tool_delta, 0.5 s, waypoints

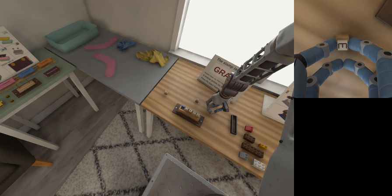R 418 665 375, 0 100 0, -100 0 5, 15, tips 18 -16 146, 18 16 146, -18 7 143, -18 -7 144. Base. Camera 691, 0 82 57, 100 0 0

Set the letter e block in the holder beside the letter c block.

R501508467500500495485t500518493i500477490m500484492r500518491 B500500500
